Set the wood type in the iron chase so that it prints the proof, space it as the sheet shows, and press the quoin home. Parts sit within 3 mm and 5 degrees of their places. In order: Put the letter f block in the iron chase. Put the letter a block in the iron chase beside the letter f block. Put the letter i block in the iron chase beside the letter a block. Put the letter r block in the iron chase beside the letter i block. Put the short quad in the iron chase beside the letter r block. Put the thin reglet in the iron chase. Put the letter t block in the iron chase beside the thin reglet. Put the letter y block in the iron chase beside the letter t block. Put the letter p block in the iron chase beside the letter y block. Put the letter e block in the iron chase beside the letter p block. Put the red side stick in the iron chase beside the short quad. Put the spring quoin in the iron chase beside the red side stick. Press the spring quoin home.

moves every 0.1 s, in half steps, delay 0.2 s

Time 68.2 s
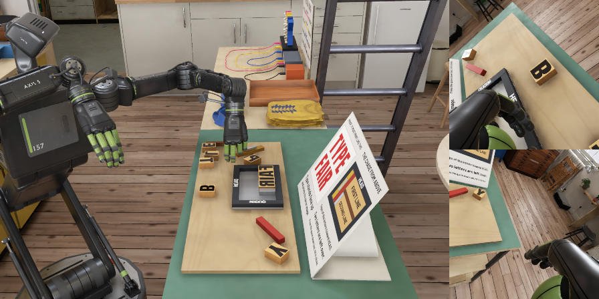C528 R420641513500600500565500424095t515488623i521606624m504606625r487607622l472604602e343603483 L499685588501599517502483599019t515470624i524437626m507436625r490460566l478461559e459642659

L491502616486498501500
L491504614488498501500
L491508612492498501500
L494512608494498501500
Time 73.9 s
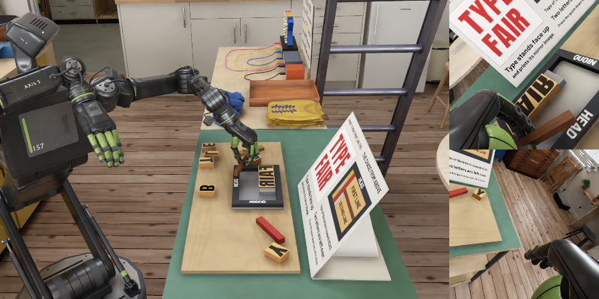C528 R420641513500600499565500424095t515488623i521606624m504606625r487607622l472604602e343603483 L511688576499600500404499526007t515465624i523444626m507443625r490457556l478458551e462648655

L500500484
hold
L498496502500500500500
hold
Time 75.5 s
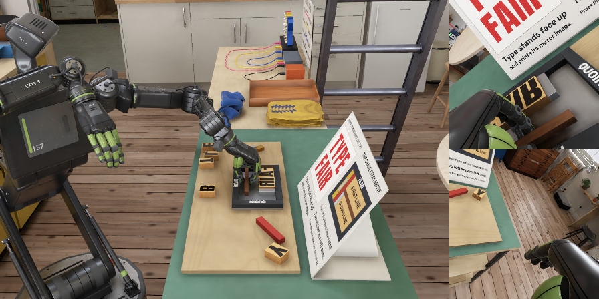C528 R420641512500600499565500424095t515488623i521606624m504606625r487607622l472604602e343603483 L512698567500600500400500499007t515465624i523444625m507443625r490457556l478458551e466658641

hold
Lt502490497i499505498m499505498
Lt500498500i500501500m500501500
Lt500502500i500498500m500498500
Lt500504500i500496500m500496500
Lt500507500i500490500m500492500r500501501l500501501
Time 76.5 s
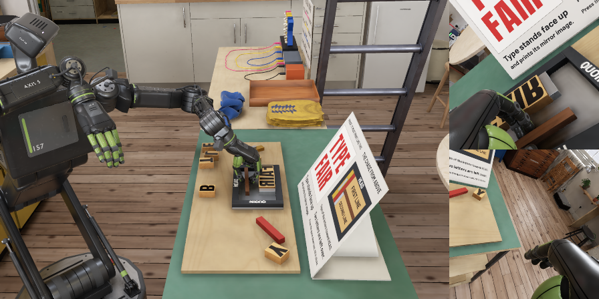C528 R420641513500600499565500424095t515488623i521606624m504606625r487607622l472604602e343603483 L512698568500600501400500499014t516467623i524435626m507441624r490458557l478459552e466658641

Lt499513502r500502503l501501503
L496498500499500494500t499514502m500487503r500501503
L492494501498502476500t499515502m500486503l501500502
L488490503500504456500t499516503m501486504r500500502
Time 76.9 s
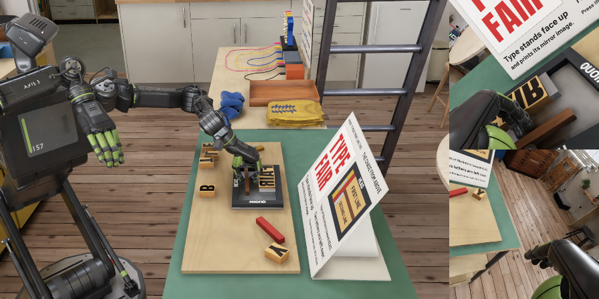C528 R420641512500600499565500424095t515488623i521606624m504606625r487607622l472604602e344603483 L512697568501600501400501499016t515468623i524434626m506439623r490461562l478461558e466658641

L482488502500506442500t499517502m501488503r500499502l500500501
L480488500500506438500
L480492498499506448500t498515502m500501500
L488500499499504464500t497515502m500508499
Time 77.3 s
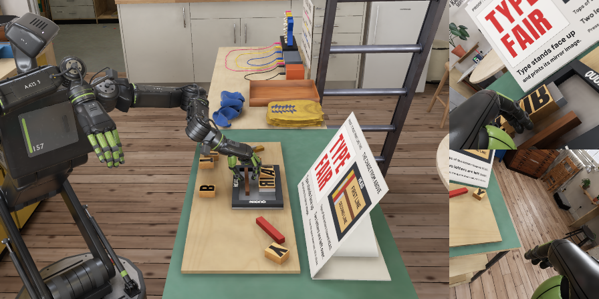C528 R420641512499600499565500424095t515488623i521606624m504606625r487607622l472604602e343603483 L512694568536593499407536501027t517472624i524434626m506425627r490460565l479461560e464659646

L502508500m500509499
L512516499m500506499
L516518500t498511501
L518516498
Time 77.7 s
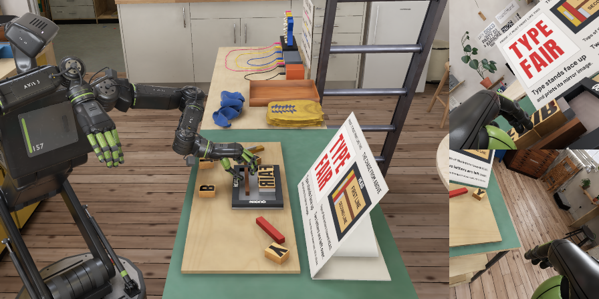C528 R419641513500600499565500424095t515488623i521606624m504606625r487607622l472604602e343603483 L512693568556583498417556503028t515476625i524434626m506431626r490460566l478461560e463661646

L518512498t499508500
L518510500t500505500
L520510500500500498500t500504500
L520510500t501502500
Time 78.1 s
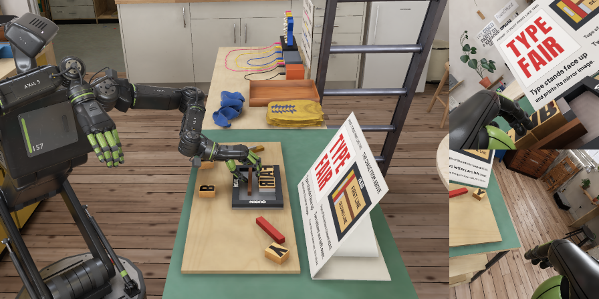C528 R419641513500600499565500424095t515488623i521606624m504606625r487607622l472604602e344603483 L516694568555583498417555503031t513480625i524434626m506434626r490460566l478461560e464661646

L516510498t501502500
L508508499t501501500
L494506499t501502501
L486498501t501501501
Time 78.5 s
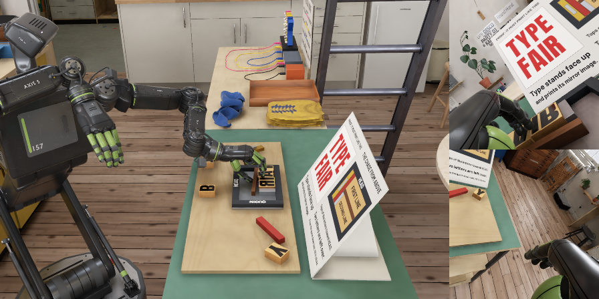C528 R419641513500600499565500424095t515488623i521606624m504606625r487607622l472604602e344603483 L520695568556583498417556503029t514478624i524434626m506434626r490460566l478461560e464661645

L484476498
L486464499
L490472499t500496500
Lt500495499
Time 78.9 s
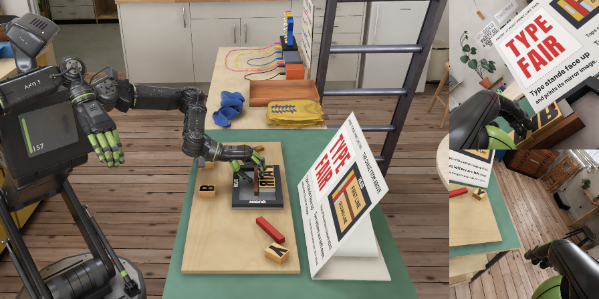C528 R420641513499600499565500424095t515488623i521606624m504606625r487607622l472604602e344603483 L519693568556583498417556503029t515477625i524434626m506434626r490460566l478461560e464661646

Lt500495499
hold
hold
hold
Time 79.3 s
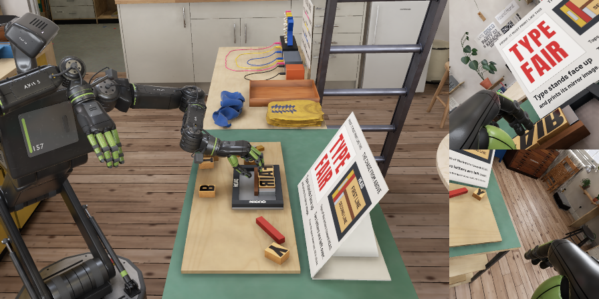C528 R420641512500600499565500424095t515488623i521606624m504606625r487607622l472604602e343603483 L518690567556583498417556503024t515473624i524434626m506434626r490460566l478461560e464660646

L496496502
hold
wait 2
L500510500t500504500i500496500m500497500
L504522502e500498500
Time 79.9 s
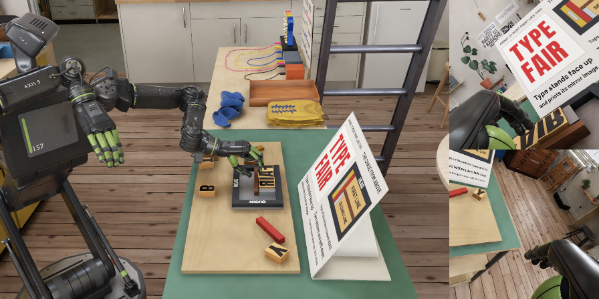C528 R420641513500600499565500424095t515488623i521606624m504606625r487607622l472604602e343603483 L518690568556583498417556503024t515473624i524434626m506434626r490460566l478461560e464660646

L508520503m500497500
L512510501
L512506499
L510500499
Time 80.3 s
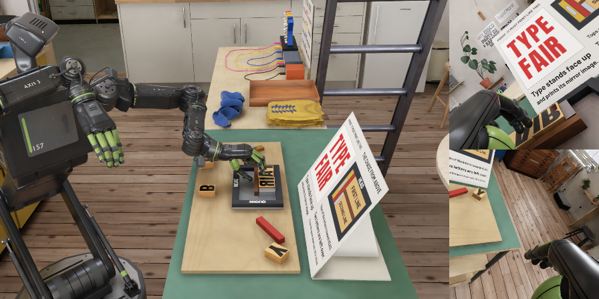C528 R420641512500600499565500424095t515488623i521606624m504606625r487607622l472604602e343603483 L519694568556583498417556503031t515476624i524430626m506431626r490460566l478461560e464660646

L508496499
L506496501
L498498500
L488496501t500498500
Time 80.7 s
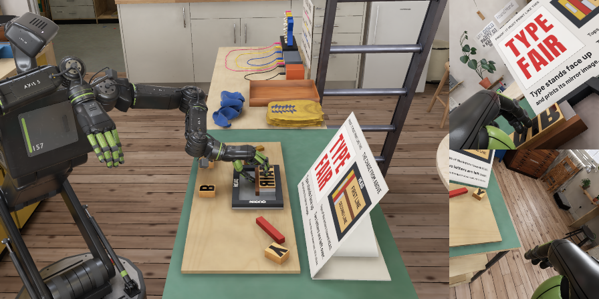C528 R420641512500600499565500424095t515488623i521606624m504606625r487607622l472604602e343603483 L522694568556583498417556503033t515478624i524430626m506430626r490460566l478461560e464660645

L484476500
L486458501t500499500
L490466501
L494486501
